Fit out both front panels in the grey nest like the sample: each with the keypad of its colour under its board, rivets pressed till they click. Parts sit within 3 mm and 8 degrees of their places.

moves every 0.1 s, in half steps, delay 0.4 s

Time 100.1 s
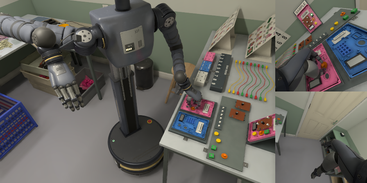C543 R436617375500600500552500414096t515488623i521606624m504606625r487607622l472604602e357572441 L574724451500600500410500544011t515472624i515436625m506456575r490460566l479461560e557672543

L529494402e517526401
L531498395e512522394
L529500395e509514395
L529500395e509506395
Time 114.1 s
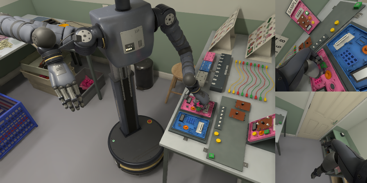C543 R436617375500600500552500414096t515488623i521606624m504606625r487607622l472604602e357572441 L580721445494598517411487543009t515470624i516438626m507456566r490459559l478460554e569672528

L500514500
L500514500
L498508501
L498504499
L499502496498500501500
L501500498490500503500
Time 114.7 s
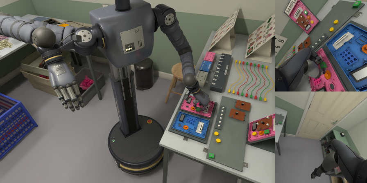C543 R436617375500600500552500414096t515488623i521606624m504606625r487607622l472604602e357572441 L580723445494598518411486544009t515470624i516438626m507456566r490459559l478460554e569672528

L505500503483500507500
L506500505483498507500
L505502503486498502500
L499504502488500489500
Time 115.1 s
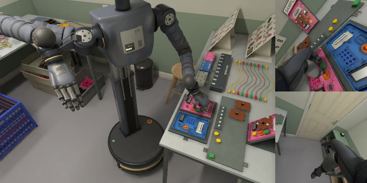C543 R436617375500600500552500414096t515488623i521606624m504606625r487607622l472604602e357572441 L580724444493598516411486544009t515470624i516438626m507456566r490459559l478460554e569672529

L493504504488500481500
L493504504492500486500
hold
hold
